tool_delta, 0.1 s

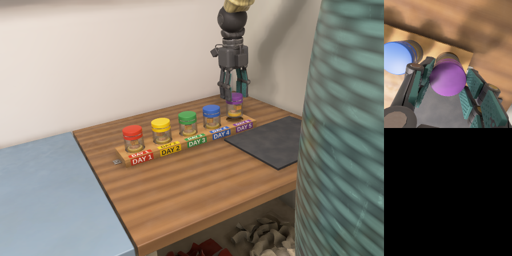R 111 331 1027, 0 100 0, 87 0 49, 51. Base. Camera 447, -3 40 92, 100 8 0

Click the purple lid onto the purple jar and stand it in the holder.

R500500502500500500490 B500500500
